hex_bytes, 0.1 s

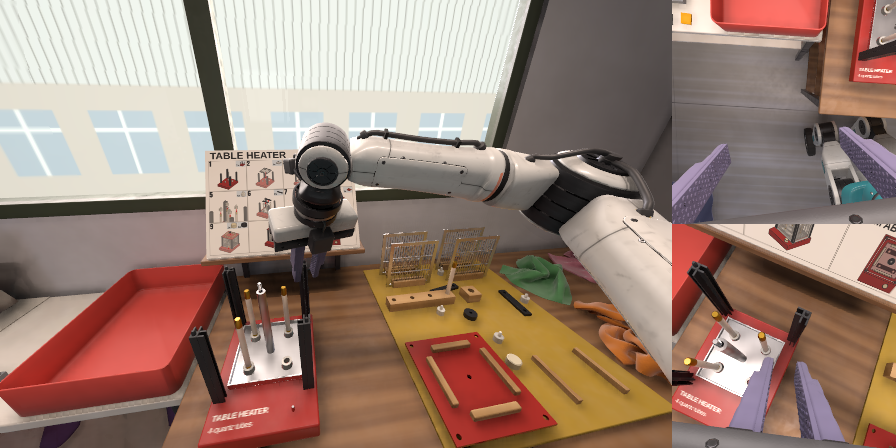R -61 269 373, -18 91 37, 91 1 42, 26. L -418 136 82, 0 100 0, 94 0 35, 128. Base. Head -21 24. Camera 530, 0 40 92, 100 0 0

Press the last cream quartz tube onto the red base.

7FA93582F7C8800879C9D800800800800800800000800800800800800
